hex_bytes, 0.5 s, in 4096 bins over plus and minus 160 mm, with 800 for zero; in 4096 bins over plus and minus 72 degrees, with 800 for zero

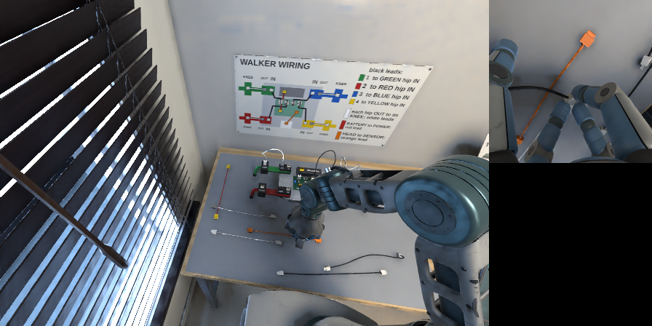R 188 740 331, 0 100 1, -34 1 -94, 91, tips 0 -94 158, 16 0 160, 0 16 158, -13 0 160. Base. Camera 806, 0 75 66, 100 0 0

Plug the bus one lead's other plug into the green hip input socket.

7F07B15EB7FA805B366F9800800800800800800800800800800800800800800800
